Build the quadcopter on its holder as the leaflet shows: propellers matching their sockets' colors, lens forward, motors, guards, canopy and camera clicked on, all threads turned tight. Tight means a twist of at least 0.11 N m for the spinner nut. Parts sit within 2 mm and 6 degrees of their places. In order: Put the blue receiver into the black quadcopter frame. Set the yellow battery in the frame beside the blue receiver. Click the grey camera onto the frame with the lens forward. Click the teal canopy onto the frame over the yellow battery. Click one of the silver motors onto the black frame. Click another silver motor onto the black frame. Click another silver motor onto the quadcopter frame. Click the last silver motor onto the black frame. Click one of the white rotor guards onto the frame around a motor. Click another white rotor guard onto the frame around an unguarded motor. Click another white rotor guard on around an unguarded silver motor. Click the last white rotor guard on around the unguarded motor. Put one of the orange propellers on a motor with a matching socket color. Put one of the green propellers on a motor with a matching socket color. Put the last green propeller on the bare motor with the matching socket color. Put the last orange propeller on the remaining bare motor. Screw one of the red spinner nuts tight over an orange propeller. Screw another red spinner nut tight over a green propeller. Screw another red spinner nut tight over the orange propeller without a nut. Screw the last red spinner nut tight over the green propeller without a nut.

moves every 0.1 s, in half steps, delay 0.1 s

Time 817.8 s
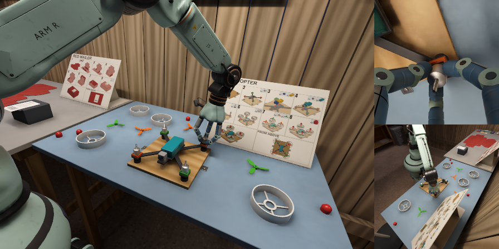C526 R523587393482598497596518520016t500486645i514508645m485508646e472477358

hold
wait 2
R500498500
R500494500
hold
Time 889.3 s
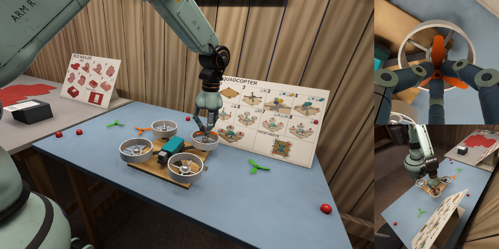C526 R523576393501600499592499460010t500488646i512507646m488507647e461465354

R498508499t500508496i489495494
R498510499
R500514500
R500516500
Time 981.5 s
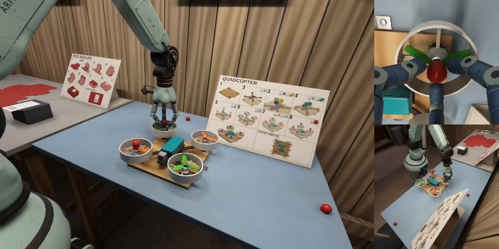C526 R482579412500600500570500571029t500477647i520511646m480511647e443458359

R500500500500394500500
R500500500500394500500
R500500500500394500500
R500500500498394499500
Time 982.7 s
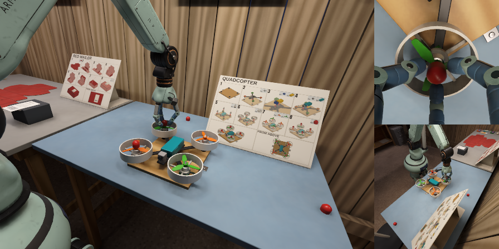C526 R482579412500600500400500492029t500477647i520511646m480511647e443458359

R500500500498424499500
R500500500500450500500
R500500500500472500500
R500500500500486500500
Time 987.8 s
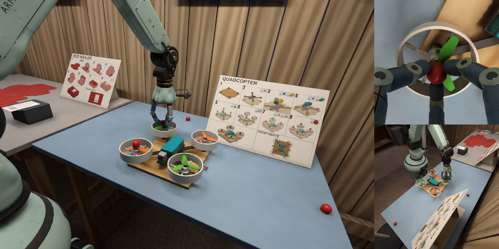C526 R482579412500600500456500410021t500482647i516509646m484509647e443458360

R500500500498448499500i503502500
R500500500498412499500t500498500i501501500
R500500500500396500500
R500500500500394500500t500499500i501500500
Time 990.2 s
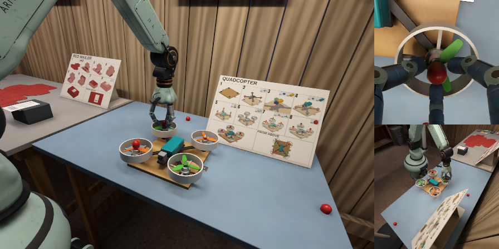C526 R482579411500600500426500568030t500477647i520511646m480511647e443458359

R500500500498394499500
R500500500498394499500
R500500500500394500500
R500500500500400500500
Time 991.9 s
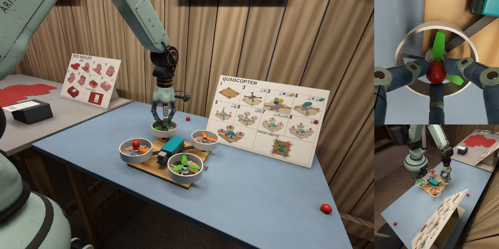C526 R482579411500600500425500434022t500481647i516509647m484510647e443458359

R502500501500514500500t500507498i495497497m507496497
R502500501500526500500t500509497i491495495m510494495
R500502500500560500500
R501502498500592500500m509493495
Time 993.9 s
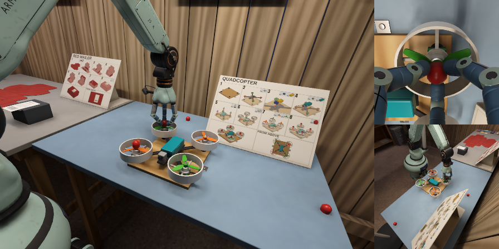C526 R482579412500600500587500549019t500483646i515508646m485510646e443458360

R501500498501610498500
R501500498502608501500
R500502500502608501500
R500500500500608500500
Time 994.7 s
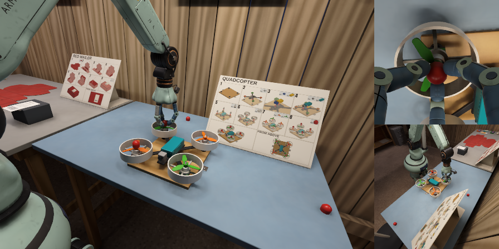C526 R482579412500600500543500410019t500483646i515509646m485510646e443458360

R500502500501610498500
R501500498501600498500
R498500499500562500500
hold
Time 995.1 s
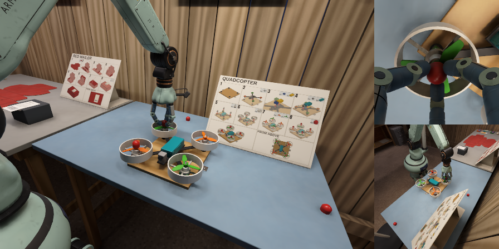C526 R483579412500600500465500406019t500483646i515509646m485510646e443458360

hold
R500500500500500500500
Rt500507497i490498496m509494496
R501500498500498500500t500502499i496499499m503498499
R501500498500496500500t500499500i501500500m499500500
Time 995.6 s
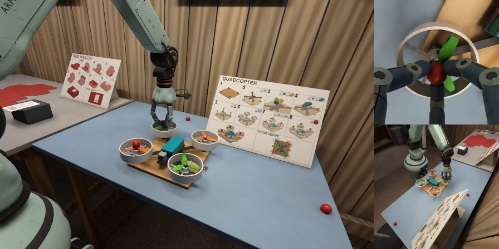C526 R483579412500600500456500410019t500483646i515509646m485510646e443458360

R498500499500494500500t500497500i503501500m498501500
R498500499500484500500t500497500i503502500m497502500
R500500500500446500500
R500500500500410500500t500499500
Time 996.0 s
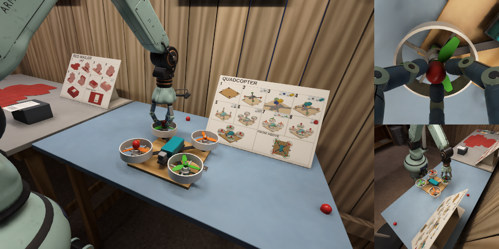C526 R482579411500600500467500406025t500479646i518510646m482511647e443458360

R500500500498394499500t500499500
R500500500498392499500t500499500i501501500
R500500500500390500500t500499500
R500500500500394500500t500499500m499500500
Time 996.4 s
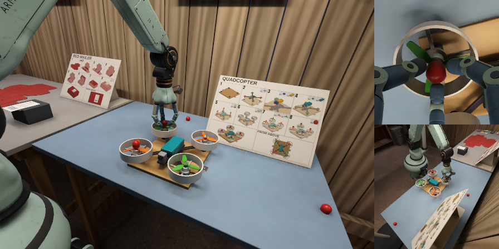C526 R482579411500600500544500410028t500478646i519511646m481512647e443458360

R500500500500392500500i501500500
R500500500498392499500
R501500498498392499500
R500500500499392502500
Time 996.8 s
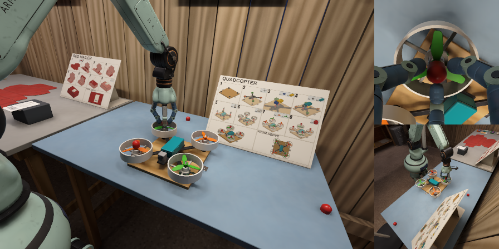C526 R482579411501600500596499472030t500478646i520511646m480512647e443458359

R500500500499392502500
R502500501498390499500
R500500500498392499500
R500500500500392500500
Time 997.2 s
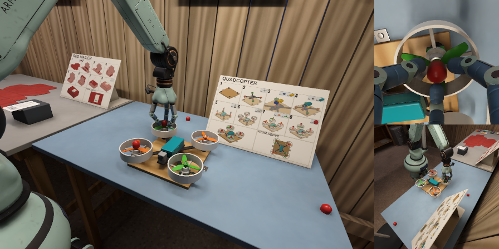C526 R483579411501600500586500551030t500477646i520511646m480512647e443458360

R500500500500390500500
R500500500498390499500
R500500500498392499500
R500500500499394502500
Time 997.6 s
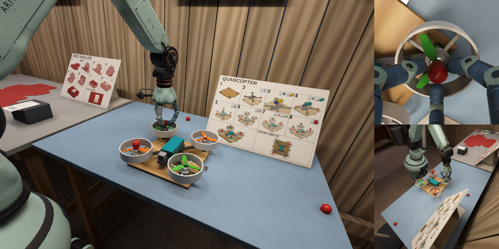C526 R482579411501600500520500598030t500477646i520511646m480512647e443458359

R500500500499392502500
R500500500498390499500
R500500500498392499500
R500500500500390500500
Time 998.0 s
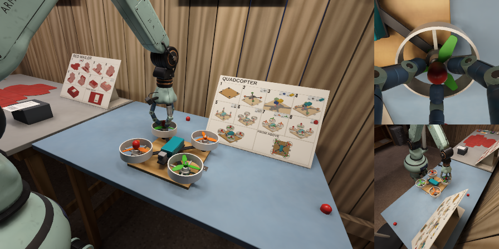C526 R482579411500600500442500582030t500477646i520511646m480512647e443458360

R500500500500390500500
R500500500500396500500
R500500500500420500500
R500500500500450500500
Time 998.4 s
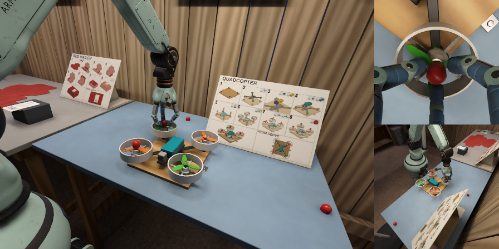C526 R482579411500600500401500517030t500477646i520511646m480512647e443458360

R500500500500472500500
R500500500500488500500
hold
R500500500501498498500
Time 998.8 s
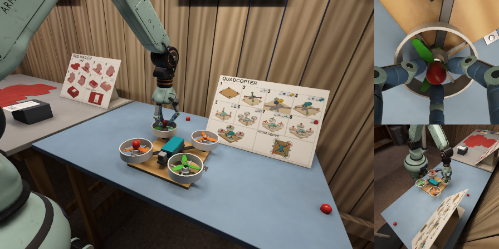C526 R482579411500600500400500498030t500477646i520511646m480512647e443458360

hold
hold
Rt500504500i496498500m505497499
R499498502499502502500
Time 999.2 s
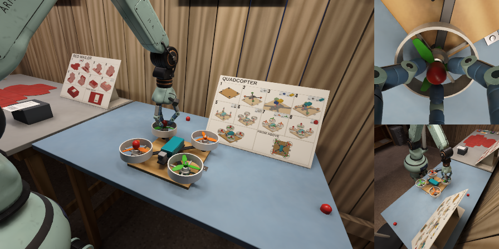C526 R482579411500600501400500497030t500478646i520511646m480512647e443458359

Rt500504500i496498500m505497500
R500500500500502500500t500504500i496498500m504498500
Rt500499500i496498500m499500500
R500500500500506500500t500503499i496497498m505497498
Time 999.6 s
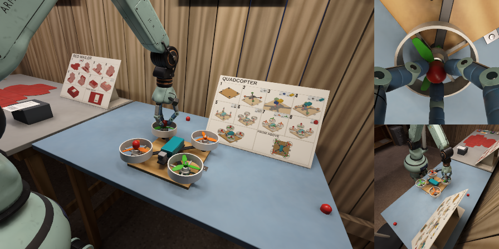C526 R482579412500600500400500498021t500481647i516509647m484510647e443458359

R500502500500514500500t500510495i488493493m513492492
R502502501500526500500t500513494i486492491m517490491
R502500501500558500500m515491491
R501500498500586500500
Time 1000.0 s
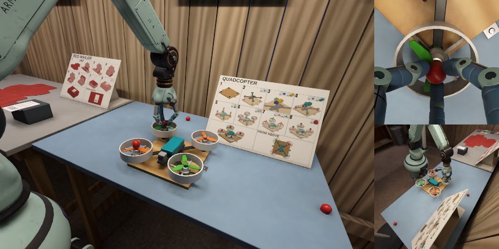C526 R482579412500600500401500515018t500482646i515508646m485509646e443458360

R501502498500600500500i485493492m515490492
R500502500500602500500t500513494i483492491m517488490
R500502500500602500500t500515493i481490489m519487488
R501502498500602500500t500516492i480490488m520487487
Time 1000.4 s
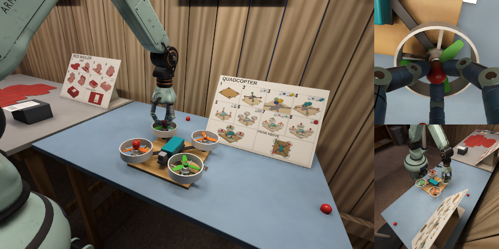C526 R482579412500600500438500578018t500483646i515508646m485509646e443458360

R498502499502602501500
R498502499502604501500m520486487
R498502499500604500500
R500502500500602500500
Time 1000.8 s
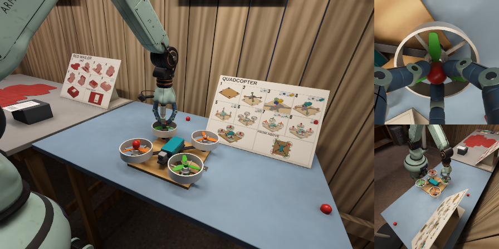C526 R482579411500600500511500599018t500483646i515508646m485509646e443458360

R498502499502600501500
R498502499502604501500
R498502499500602500500
R498502499500602500500
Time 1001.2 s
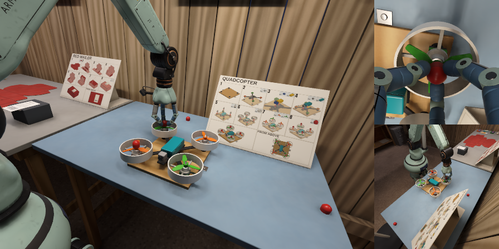C526 R482579412500600500577500564018t500483646i515508646m485509646e443458360

R498502499502602501500
R498502499502602501500
R498502499500602500500
R498502499500600500500
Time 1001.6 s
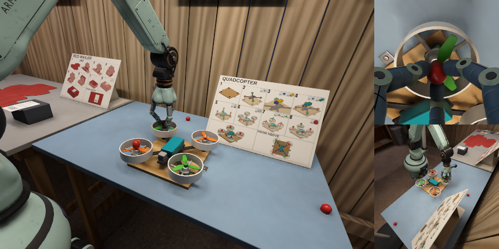C526 R482579412500600500600500491018t500483646i515508646m485509646e443458360

R498502499502592501500
R498502499502582501500
R498502499500570500500
R498502499500558500500i479491488
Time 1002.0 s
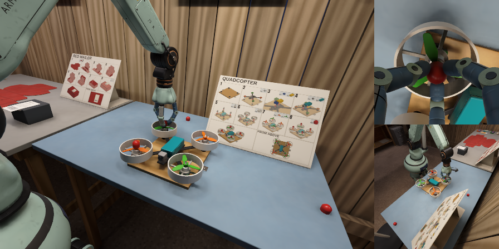C526 R482579412500600500573500432018t500483646i515508646m486509646e443458360

R500502500500544500500
R500502500500536500500
R498502499500532500500
R498502499500530500500
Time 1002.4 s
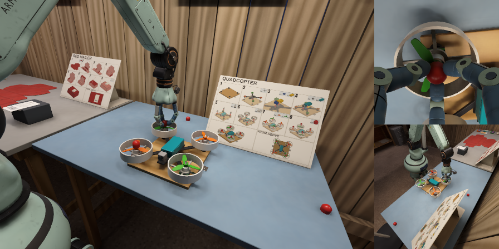C526 R482579412500600500547500412018t500483646i515508646m486509646e443458360

R500502500500528500500
R500502500500526500500
R500502500500524500500
R500502500500522500500
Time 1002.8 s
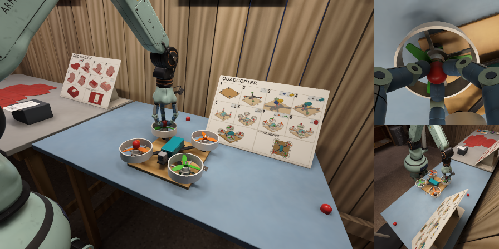C526 R482580412500600500527500404018t500483646i515508646m486509646e443458360

R500502500500522500500i478492488m518485488
R500502500500520500500
R500502500500514500500
R500502500500510500500i477493487
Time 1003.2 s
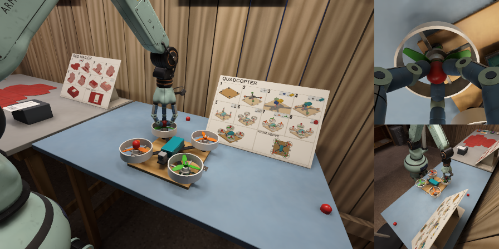C526 R482580412500600500512500401018t500483646i515507646m486510646e443458360

R500502500500506500500
hold
hold
R500502500500508500500i477494487m517484487
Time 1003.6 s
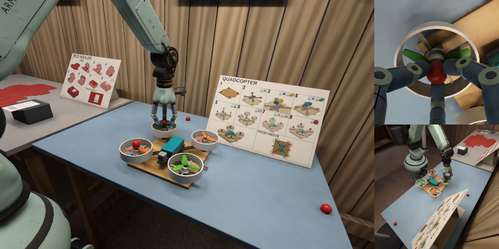C526 R482580412500600500509500400018t500483646i515507646m486510646e443458360

R500502500500514500500
R500502500500516500500
R500502500500516500500
R500502500500516500500i476495487m516483488
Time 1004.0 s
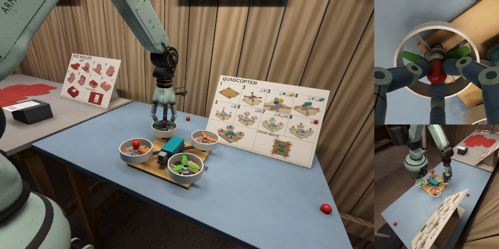C526 R482580412500600500499500400018t500483646i516507646m487510645e443458360

R500502500500514500500
R500502500500510500500
hold
hold
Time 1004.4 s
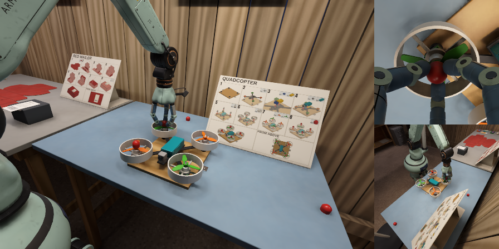C526 R482580412500600500490500400018t500483646i516508646m487510645e443458360

Rt500511495i481496491m512487492
R500504500t500504499i493499498m504495498
R500502500t500499500i501501500m499500500
R500498500t500497500i502502500m497501500
R500486500t500495500i504503500m496502500
R500470500t500494500i505504500m493502500
R500456500i504503500
R500452500
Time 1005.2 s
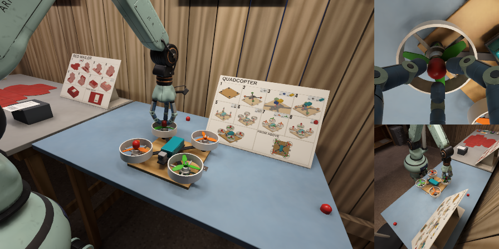C526 R482576412500600500490500400029t500477646i520510646m482512646e442457358

R500464500
R500480500
R500490500
hold
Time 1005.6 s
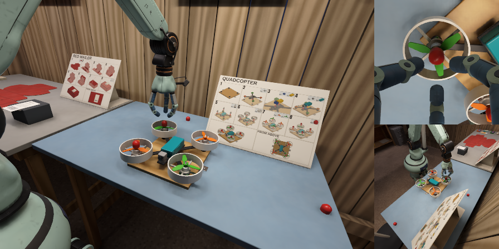C526 R482568412500600500490500400035t500475646i522512646m478513646e440454355

hold
hold
B501498500
B505492500
B511483500
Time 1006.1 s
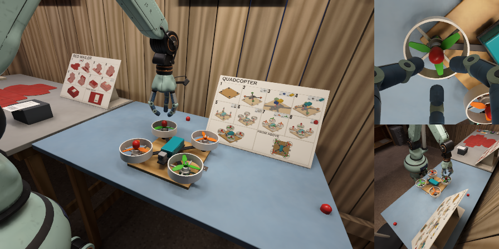C526 R483568412500600500490500400035t500475646i522512646m478513646e440454355

B515476499
B516473499
B516473499
B514478500
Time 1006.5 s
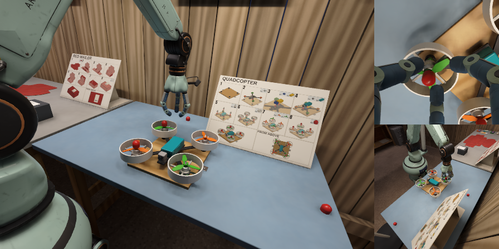C526 R495568413500600500490500401035t500475646i522512646m478513646e451454357

B509486500
B504494500
R496498499
hold
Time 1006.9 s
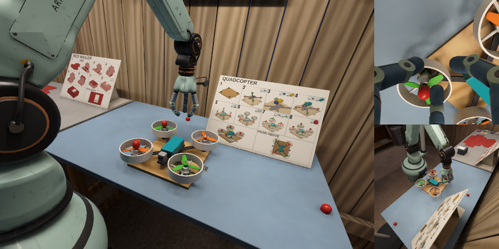C526 R502568414500600500490500401035t500475646i522512646m478513646e459454358

hold
hold
hold
R502504514500496500500
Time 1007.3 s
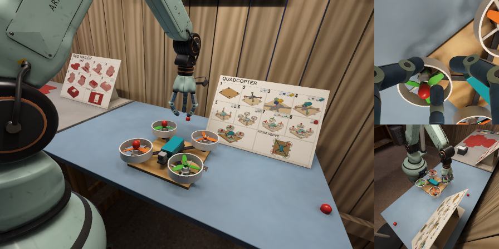C526 R501568414500600500490500401035t500475646i522512646m478513646e459454358

R503510528500488500500
R505514542500472500500
R506516551500454500500
R508520560500440500500
